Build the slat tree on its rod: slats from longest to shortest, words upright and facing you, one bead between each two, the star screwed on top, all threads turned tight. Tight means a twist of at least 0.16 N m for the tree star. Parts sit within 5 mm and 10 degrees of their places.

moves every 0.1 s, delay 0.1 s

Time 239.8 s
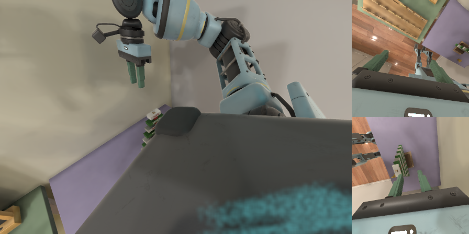C545 R461556347492599489426501567038e538525363 L393508187500600500545500589110e440482133 E437545

R476499500
R487501500
R494499500
hold
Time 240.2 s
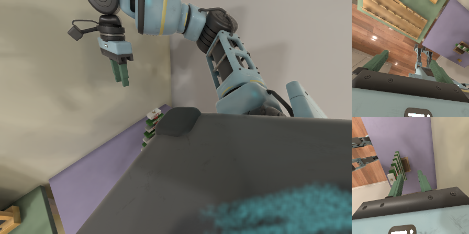C545 R449555347492599490426501568038e528521362 L393507187500600500545500589110e440482133 E437545

hold
hold
B498501496
B494504485
B487508470
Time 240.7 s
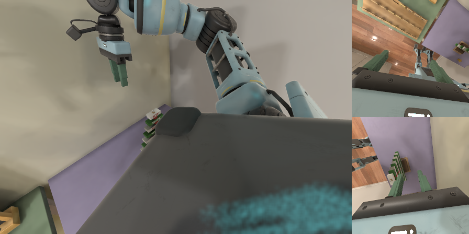C545 R449555347492599490426501568038e527521362 L393507187500600500545500589110e441482133 E437545

B481512455
B475516443
B472518435
B471519431
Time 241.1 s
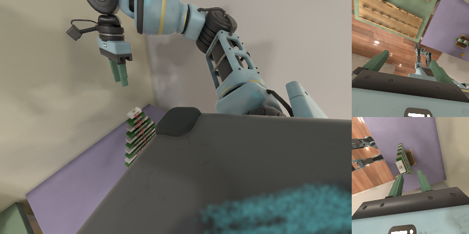C545 R449555347492599490426501568038e523521363 L393507187500600500545500589110e441482133 E437545

B472519431
B473518435
B476515443
B481512455
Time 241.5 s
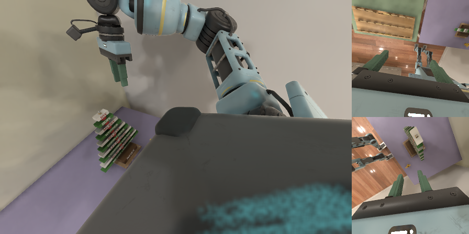C545 R449555347491599490426501568038e523521363 L393507187500600500545500589110e441482133 E437545

B488508469
B494504485
hold
hold
